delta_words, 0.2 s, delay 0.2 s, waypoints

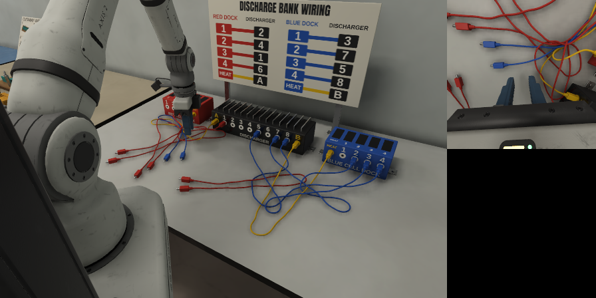R -133 477 839, 0 100 0, 12 0 99, 26. Base. Camera 1316, -2 56 83, 100 4 0

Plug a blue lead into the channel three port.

R left 37 down 6 near 28 ccw 51 tipleft 1 B500500500
